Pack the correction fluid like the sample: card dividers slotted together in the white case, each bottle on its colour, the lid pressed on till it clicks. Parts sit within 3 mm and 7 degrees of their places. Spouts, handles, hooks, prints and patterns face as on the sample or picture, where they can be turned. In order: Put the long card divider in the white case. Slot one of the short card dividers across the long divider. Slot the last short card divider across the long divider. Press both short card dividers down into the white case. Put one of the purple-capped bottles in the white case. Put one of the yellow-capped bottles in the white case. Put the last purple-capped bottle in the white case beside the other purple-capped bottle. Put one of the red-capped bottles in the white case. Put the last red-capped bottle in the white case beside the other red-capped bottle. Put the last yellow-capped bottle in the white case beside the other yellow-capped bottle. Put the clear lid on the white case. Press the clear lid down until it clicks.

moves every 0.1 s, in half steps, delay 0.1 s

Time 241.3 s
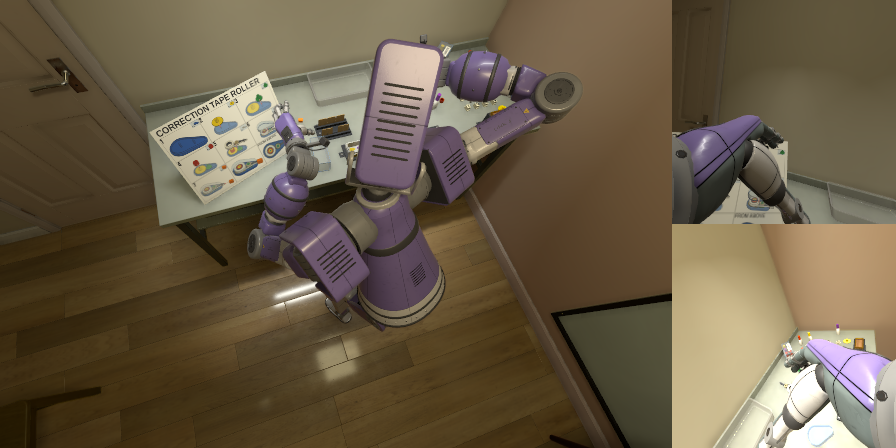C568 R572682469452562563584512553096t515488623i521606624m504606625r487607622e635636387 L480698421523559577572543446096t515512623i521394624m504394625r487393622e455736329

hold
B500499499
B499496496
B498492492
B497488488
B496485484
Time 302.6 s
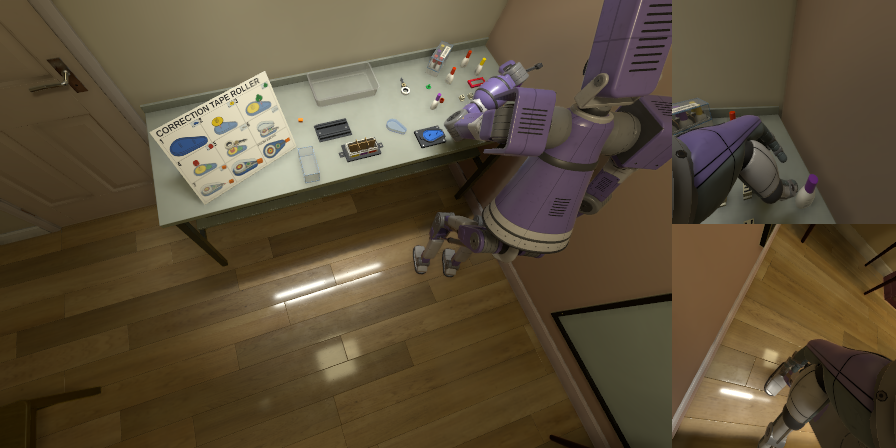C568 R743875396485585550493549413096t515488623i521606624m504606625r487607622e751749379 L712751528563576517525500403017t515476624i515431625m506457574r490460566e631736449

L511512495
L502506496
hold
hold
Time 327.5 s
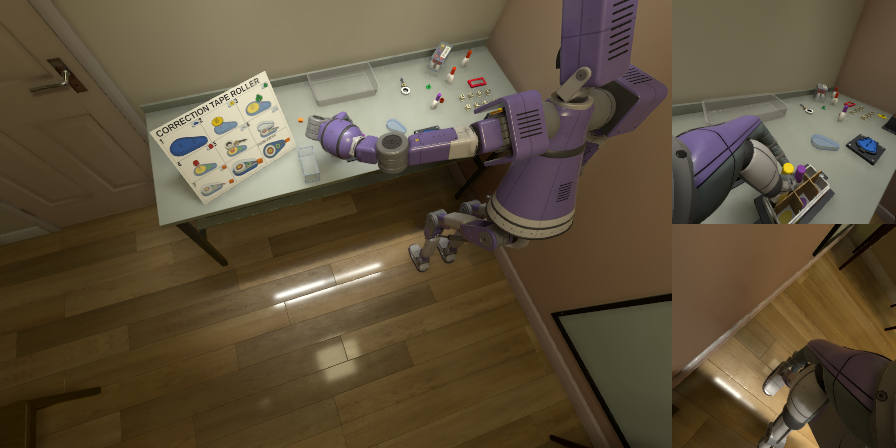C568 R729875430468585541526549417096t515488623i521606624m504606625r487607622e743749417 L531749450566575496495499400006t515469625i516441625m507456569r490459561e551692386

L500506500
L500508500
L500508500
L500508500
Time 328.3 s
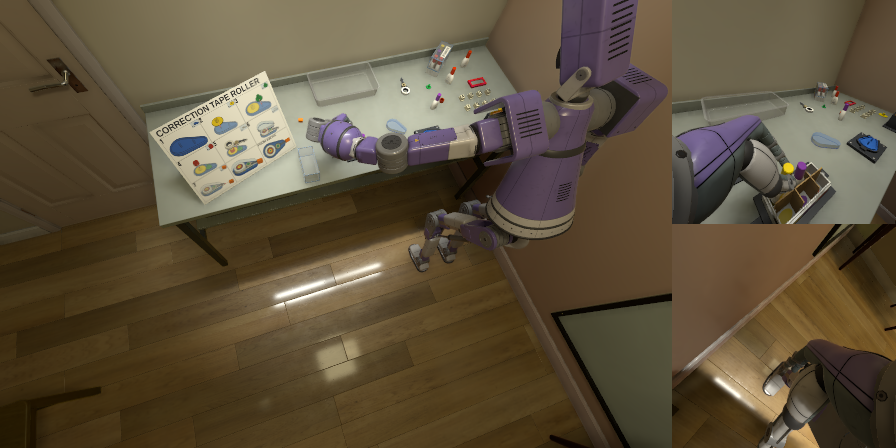C568 R729875430468585541526549417096t515488623i521606624m504606625r487607622e743749417 L531751450566575496495499400006t515469625i516441625m507456569r490459561e551693387

hold
L500510500
L499520502
L498528504
L496528503
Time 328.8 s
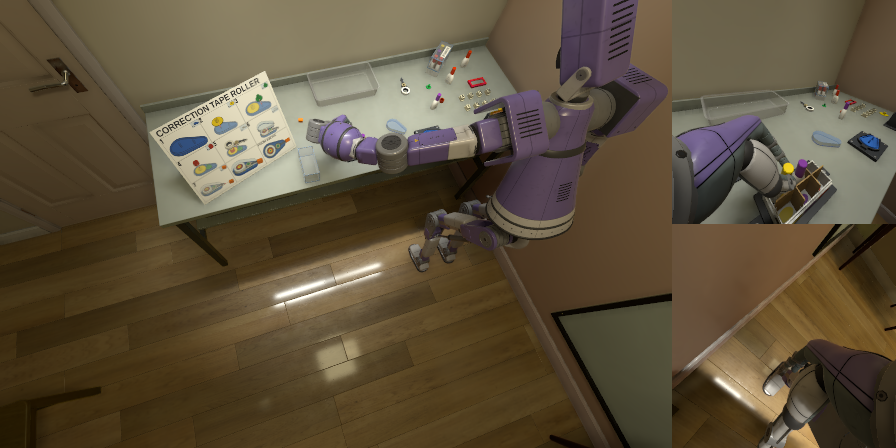C568 R729875430468585541526549417096t515488623i521606624m504606625r487607622e743749417 L531753450566575496495499400006t515469625i516441625m507456569r490459561e551695388

L499520502
L499512502
hold
hold
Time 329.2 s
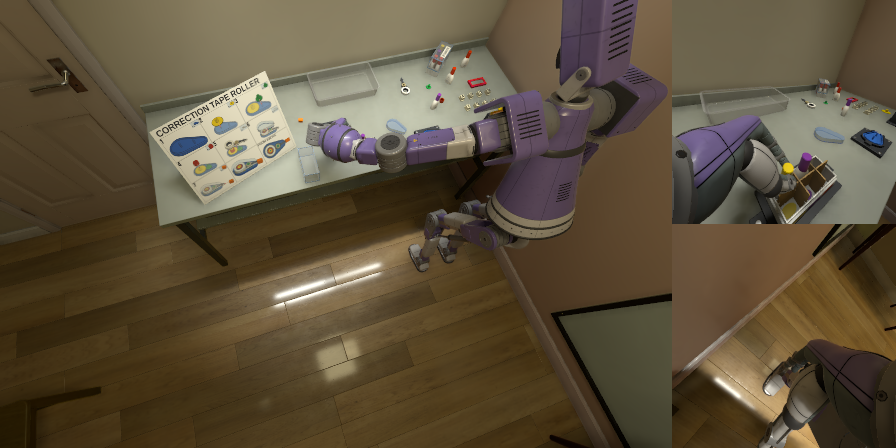C568 R729875430468585541526549417096t515488623i521606624m504606625r487607622e743749417 L530758450566575496495499400006t515469625i516441625m507456569r490459561e552698391

hold
Lt500498499i500501499
L500502500t500499500i500501500
Lt500501500i500499500
Lt500502500i500499500
Lt500503500i500498500
Lt500503500i499497500
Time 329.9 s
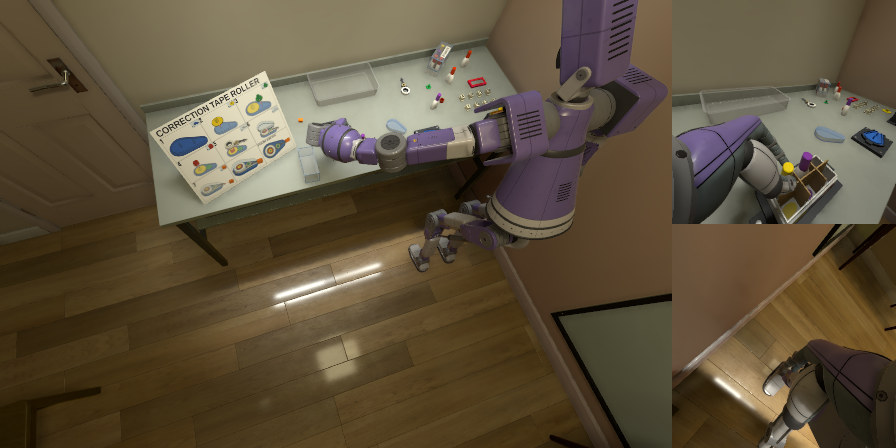C568 R729875430468585541526549417096t515488623i521606624m504606625r487607622e743749417 L530758450566575496495499400008t515471625i516440625m507456569r490459561e552698391

Lt500502500i499496500m500500501r500500501
L500498500t500499500m500500502r500500503
L500482500r500500504
L504464502i500499500m500500502
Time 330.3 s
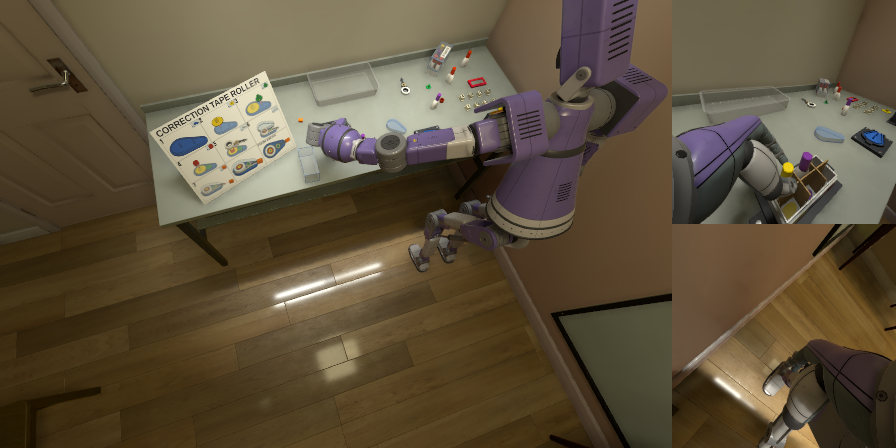C568 R729875430468585541526549417096t515488623i521606624m504606625r487607622e743749417 L530758450566575496495499400012t515473625i515436625m507456570r490459562e552698391

L522458519500506500500i500499500m500500502r500500502
L545460538500512500500m499500502
L572474560500518500500m499500502
L591488575500522500500e500506521
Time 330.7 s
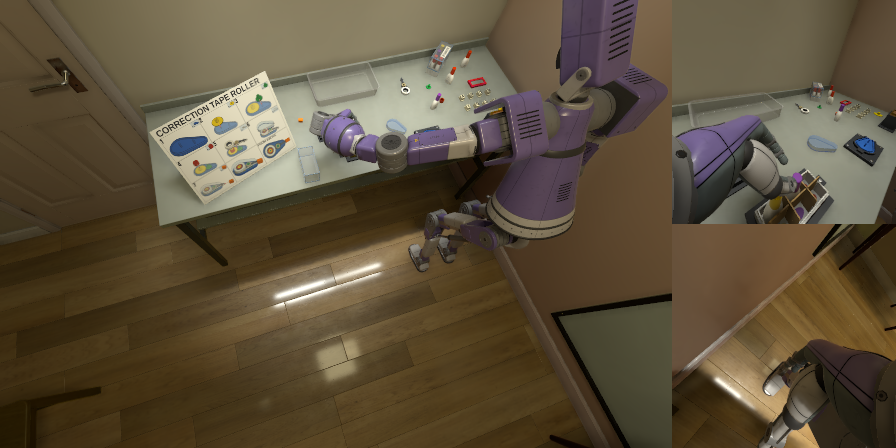C568 R729875430468585541526549417096t515488623i521606624m504606625r487607622e743749417 L537750455565576492489499401011t515472625i515435625m506456573r490459566e551694388

L599498581501524498500m500500501e502518538
L599496581501526498500e505524549
L599496581501526498500e510530560
L603496583502526501500
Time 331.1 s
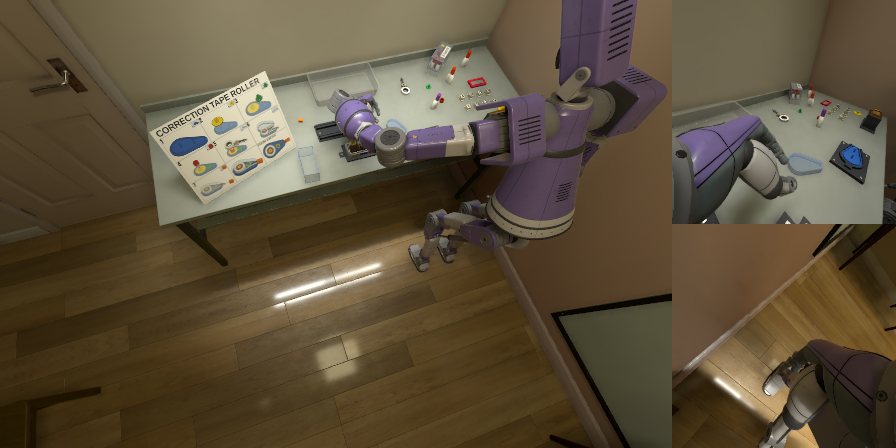C568 R729875430468585541526549417096t515488623i521606624m504606625r487607622e743750417 L557749472563575480471499404011t515472625i515435625m506456574r490459566e552697395

L602498585502526501500
L603498583500524500500
L601496582500524500500
L603496583503526499500
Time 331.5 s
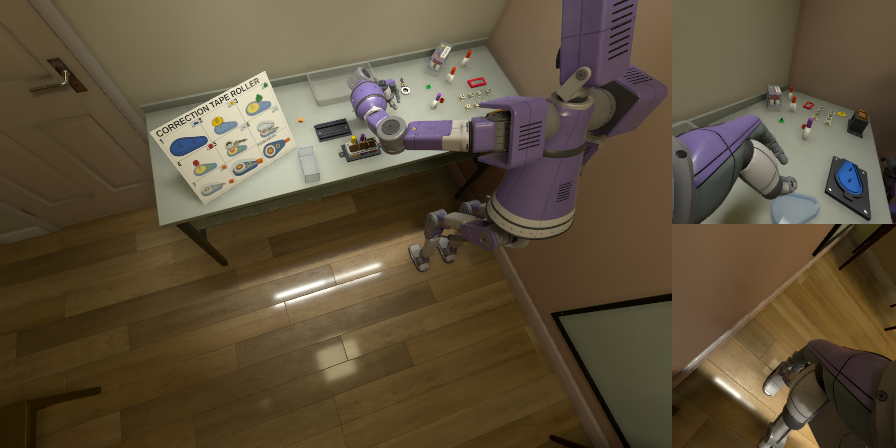C568 R729875430468585541526549417096t515488623i521606624m504606625r487607622e743749417 L579748489558575469454499411011t515472625i515435625m506456574r490459566e556703411

L599496581503526499500e548508604
L600496580500524500500e556498606
L598496579500524500500
L595498577502522501500
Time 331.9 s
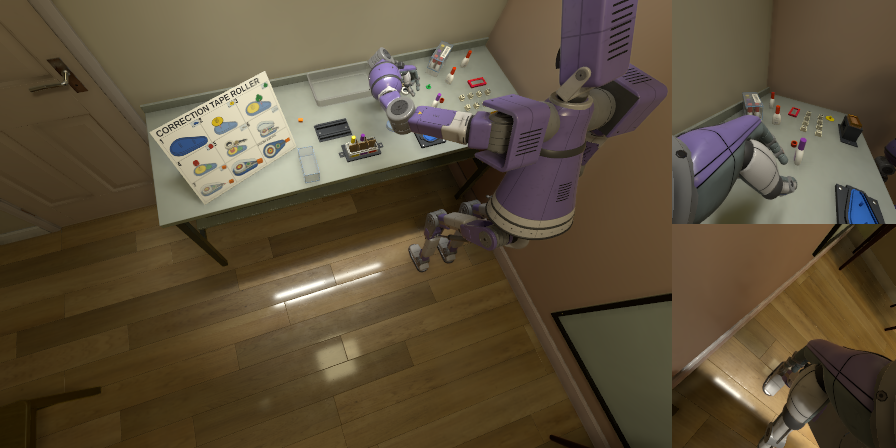C568 R729875430468585541526549417096t515488623i521606624m504606625r487607622e743749417 L597747504553575460440500420011t515472625i515435625m506456574r490459566e566706433

L583506561502518501500
L572512544502514501500
L550522521500508500500
L536524506500504500500
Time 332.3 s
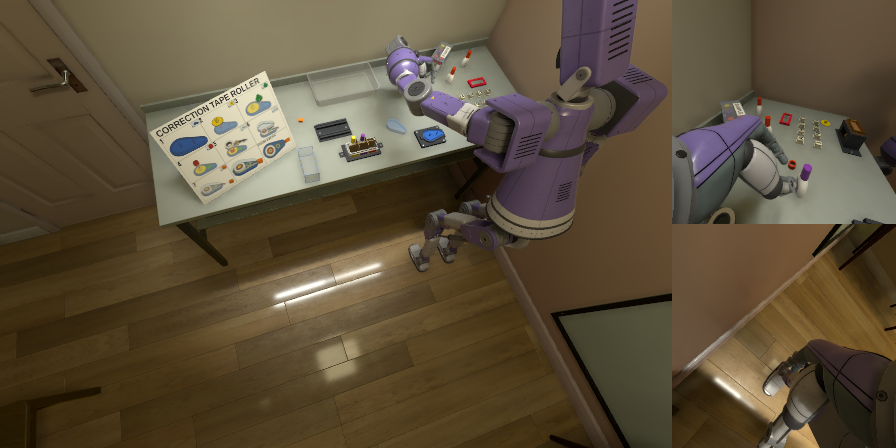C568 R729875430468585541526549417096t515488623i521606624m504606625r487607622e743749417 L617749517546575453428500430011t515472625i515435625m506456574r490459566e583704452

L517520498
L508510498
L503506499
hold
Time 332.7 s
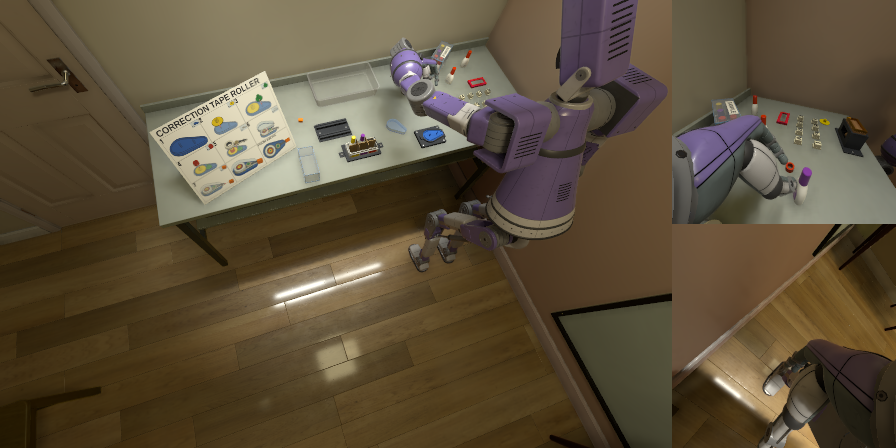C568 R729875430468585541526549417096t515488623i521606624m504606625r487607622e743749417 L620752517545575452428500431011t515472625i515435625m506456574r490459566e586706453

L500500500
hold
L501500498t500502500i500498500
L503506495500492500500t500504500i500496500
L508510489500482500500
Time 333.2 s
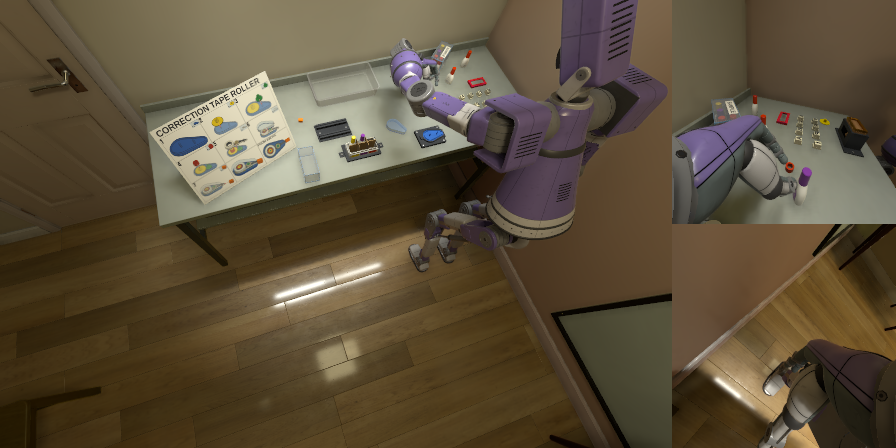C568 R729875430468585541526549417096t515488623i521606624m504606625r487607622e743749417 L620752517546575453428500431012t515472625i515434625m506456574r490459566e586706453

L512514482500472500500e448528437
L515518476500466500500
L519520474500462500500
L518520476501464498500
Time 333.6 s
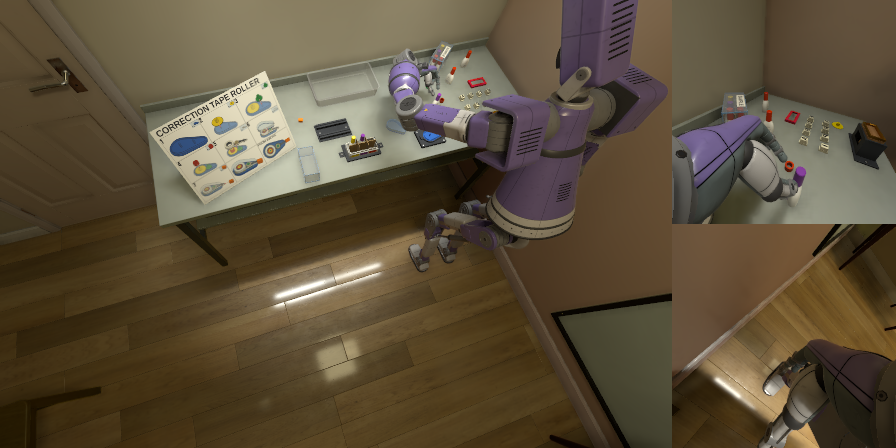C568 R729875430468585541526549417096t515488623i521606624m504606625r487607622e743749417 L624756513554576463444499417017t515476625i515431625m506456574r490459566e577712441

L515514481501472498500
L510510485501478498500
L507506490500486500500
L503504495500492500500
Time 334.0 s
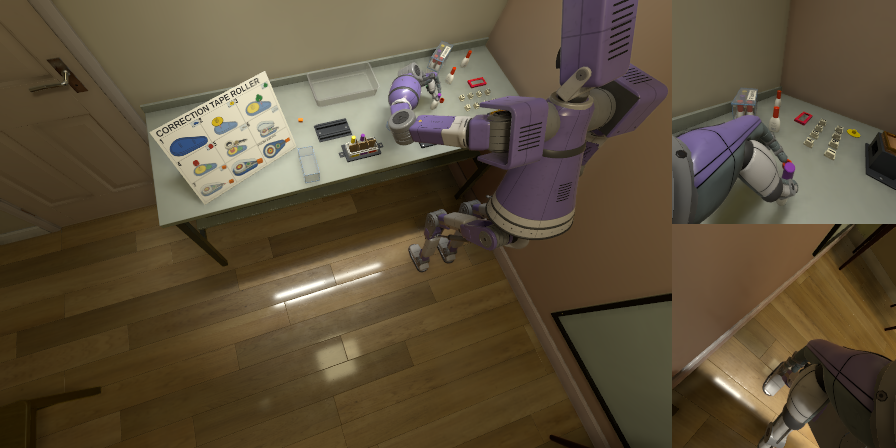C568 R729875430468585541526549417096t515488623i521606624m504606625r487607622e743749417 L626758510560575474460500408017t515476625i515431625m506456574r490459566e570716429

L503502499
hold
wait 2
Lt500493500i500505500
L500502500
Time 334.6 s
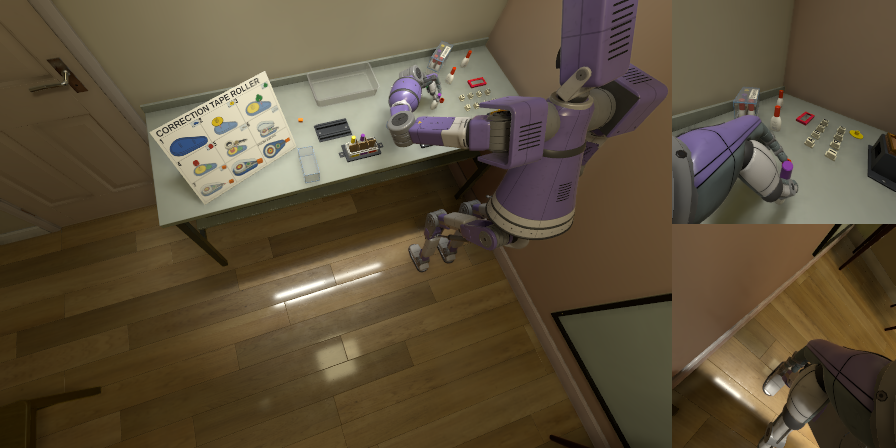C568 R729875430468585541526549417096t515488623i521606624m504606625r487607622e743749417 L627759509561575476464500407017t515476625i515431625m506456574r490459566e569716428

Lt500493500i500505500
Lt500495500i500505500
Lt500495500i500505500
Lt500495500i501506500
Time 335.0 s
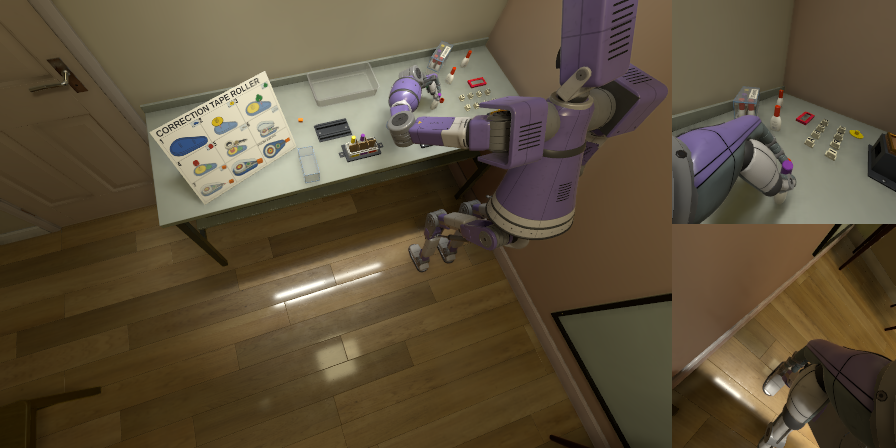C568 R729875430468585541526549417096t515488623i521606624m504606625r487607622e743749417 L627759509561575476464500407007t515468625i516436626m506456574r490459566e569716428

Lt500496499i500504499
Lt500495498i500505498m500500497r500500498
Lr500500497
Lm500500497r500500497
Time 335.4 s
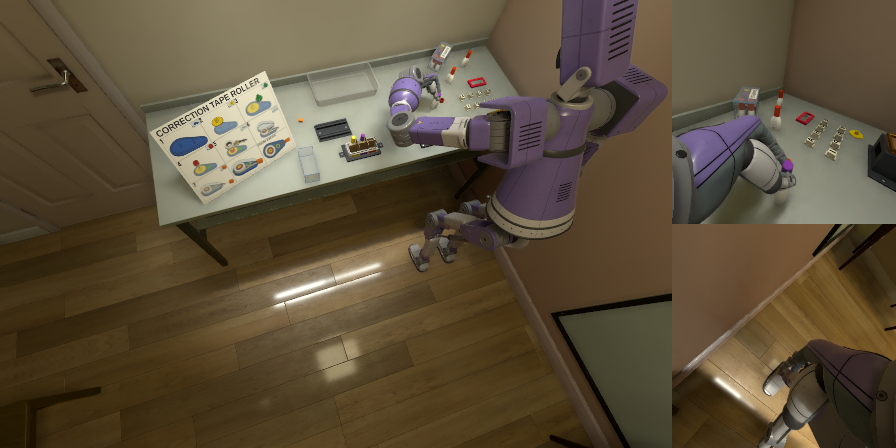C568 R729875430468585541526549417096t515488623i521606624m504606625r487607622e743749417 L627759509561575476464500407004t515467625i515439626m506456573r490459565e569716428

Li501504499m500500497r500500497
hold
hold
L500484500
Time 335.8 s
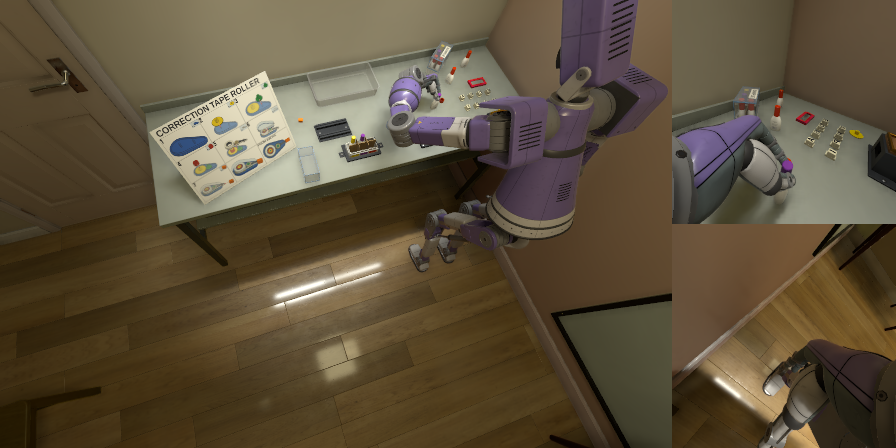C568 R729875430468585541526549417096t515488623i521606624m504606625r487607622e743749417 L627759509561575476464500407004t515467625i516439626m506456569r490459561e569716428

L500466500
L499446502
L500432500e480468503
L500416500e477460504
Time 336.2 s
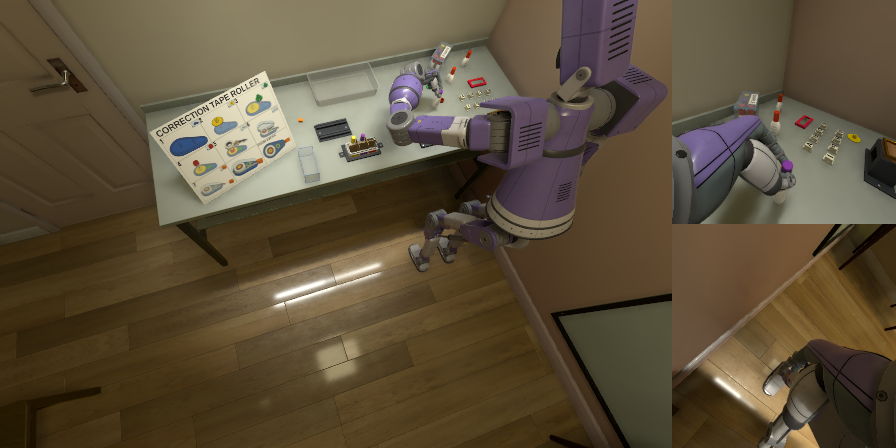C568 R729875430468585541526549417096t515488623i521606624m504606625r487607622e743749417 L627753510561576476464500407004t515467625i516439626m506456569r490459561e568714428

L500408500
L500428500
L500456500
hold
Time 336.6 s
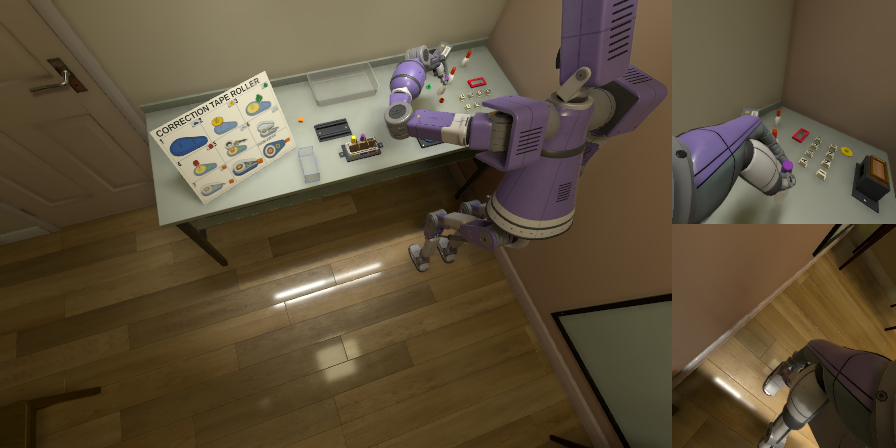C568 R729875430468585541526549417096t515488623i521606624m504606625r487607622e743749417 L627736510561576476464500407004t515466625i516439626m506456569r490459561e564706429

L500494500
hold
hold
hold
Le510520499
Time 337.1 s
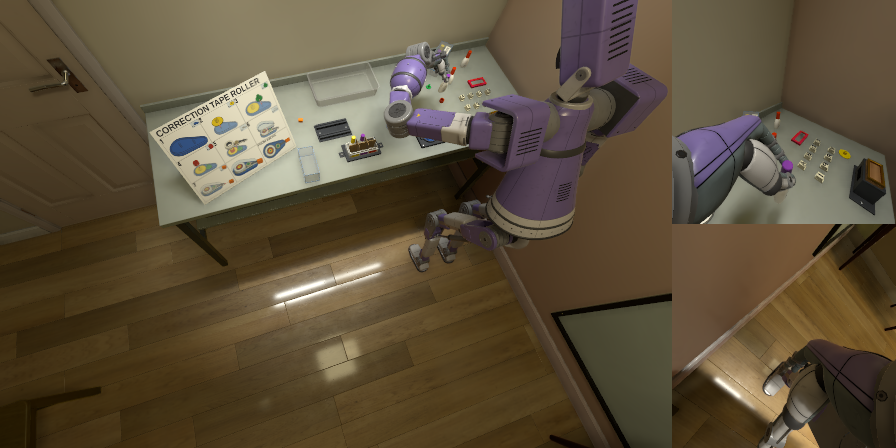C568 R729875430468585541526549417096t515488623i521606624m504606625r487607622e743749417 L627734509561575476464500407004t515466625i516439626m506456569r490459561e564705429

Le522540498
Le530550500
Le533552502
Le537550504
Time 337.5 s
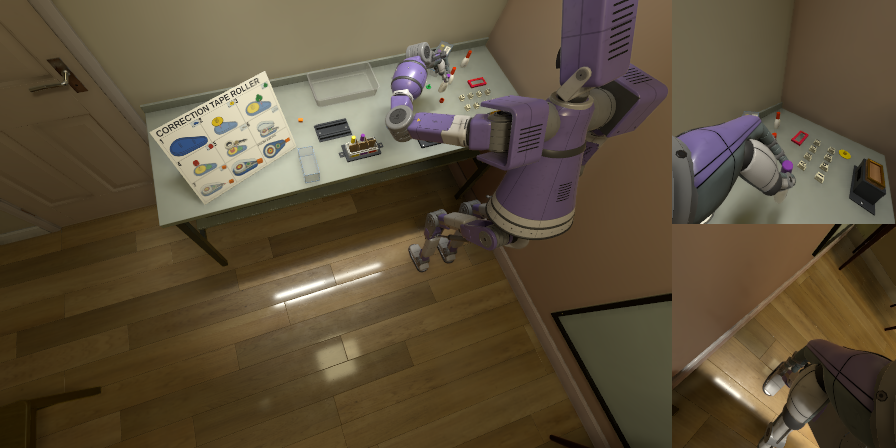C568 R729875430468585541526549417096t515488623i521606624m504606625r487607622e743749418 L627734510561575476464500407004t515466625i516439626m506456569r490459561e567712429

Lt502496499m500500499r500499500e540548506
Le546546507
Le552546510
Le544536511
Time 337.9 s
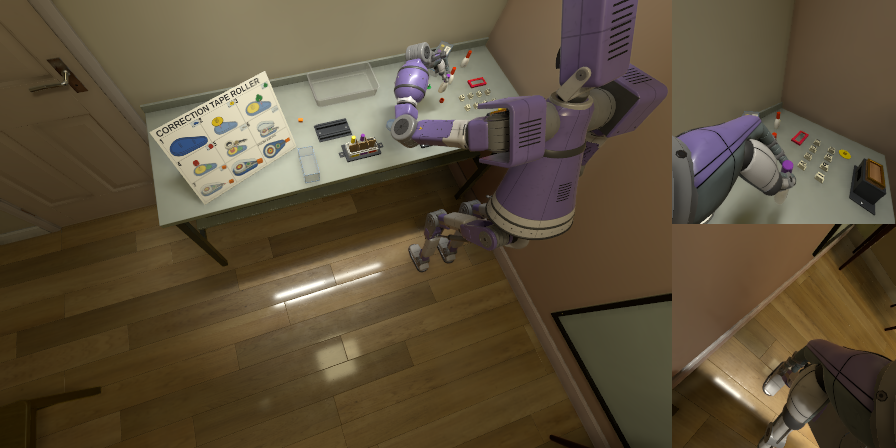C568 R729875430468585541526549417096t515488623i521606624m504606625r487607622e743749417 L627734509561575476464500407004t516467625i516439626m506456568r490459561e576722430

hold
hold
hold
hold
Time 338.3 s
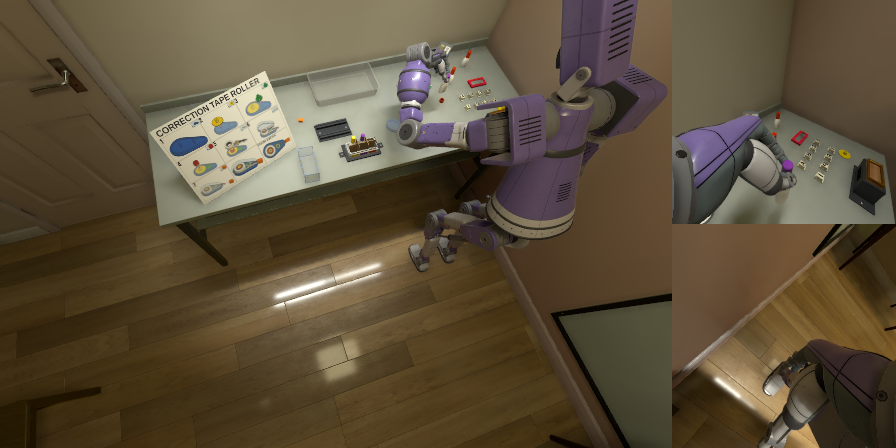C568 R729875430468585541526549417096t515488623i521606624m504606625r487607622e743749417 L627734509561575476464500407004t516467625i516439626m506456568r490458561e582727431

L488500498500490500500
L473500495500478500500
L459500491500466500500t499495499
L446500491500456500500
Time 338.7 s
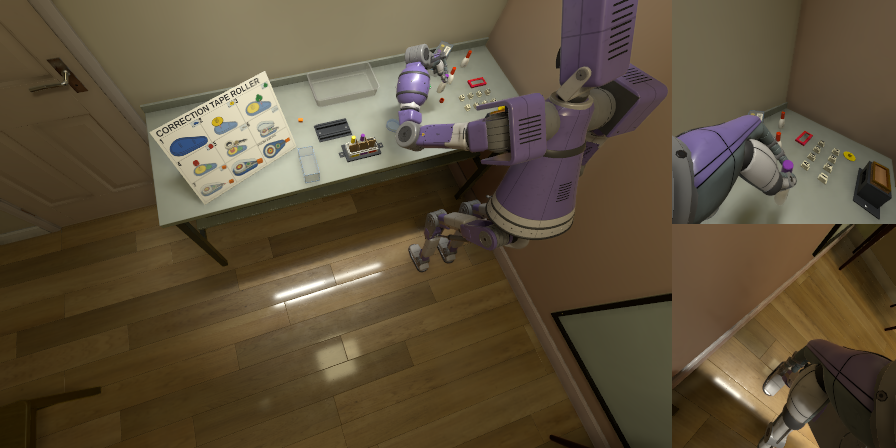C568 R729875430468585541526549417096t515488623i521606624m504606625r487607622e743749417 L624734509563576481471500404004t516467625i516439626m506456568r490458561e580728428

L432500486500444500500e481518426
L422500480500434500500e484520416
L420500475501432498500e490518415
L424500472500432500500e497518421
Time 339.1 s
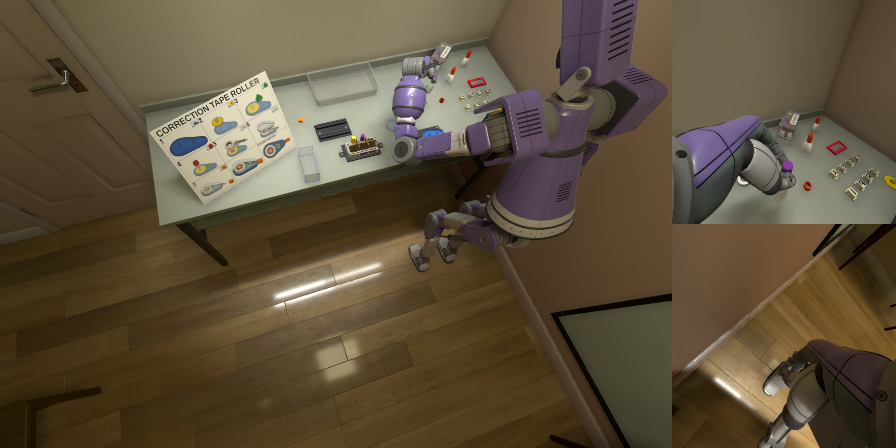C568 R729875430468585541526549417096t515488623i521606624m504606625r487607622e743749418 L611734507565576506510500400004t515467625i516439626m506456568r490458561e576731413

L425500466500430500500e508520427
L430500462500430500500
L431500455500428500500
L433500452500428500500
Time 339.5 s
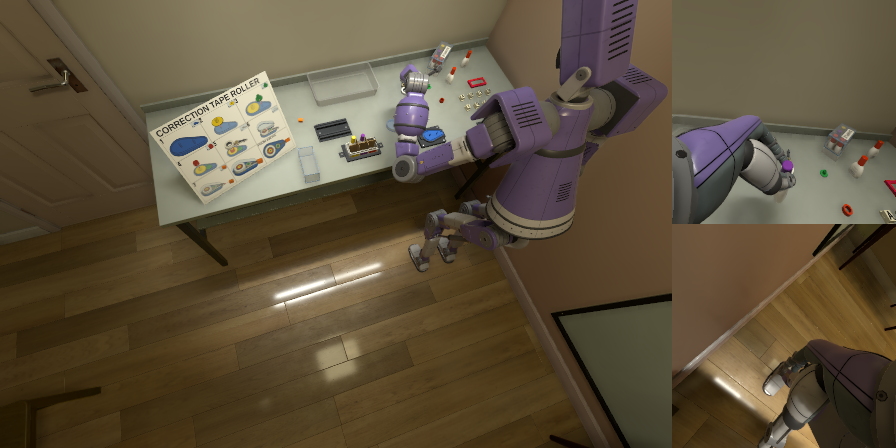C568 R729875430468585541526549417096t515488623i521606624m504606625r487607622e743749417 L596734502557575534551500414004t515467625i516439626m506456568r490458561e577735397

L436502447500430500500
L439504441500430500500t501496499
L440502435498430499500
L442502432497430501500
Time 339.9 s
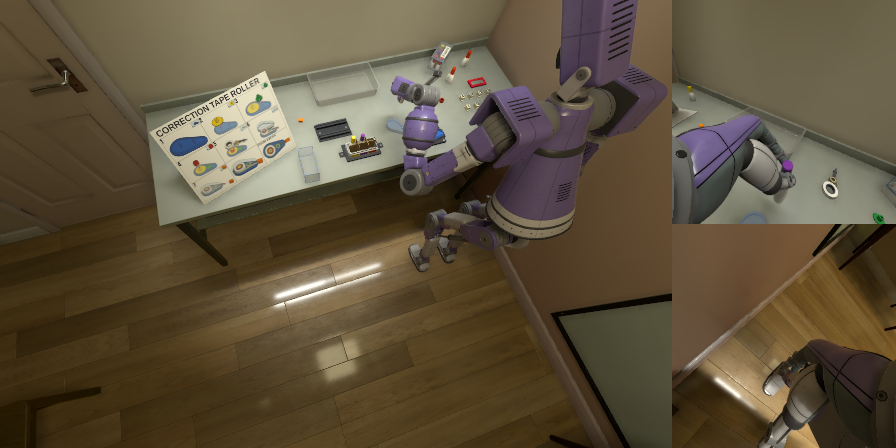C568 R729875430468585541526549417096t515488623i521606624m504606625r487607622e743749417 L579734491529575560590500456004t515467625i516439626m506456568r490458561e585741389

L443502428497428501500
L445504425498428499500
L447504417498428499500e532516504
L451504414498430499500e523510504
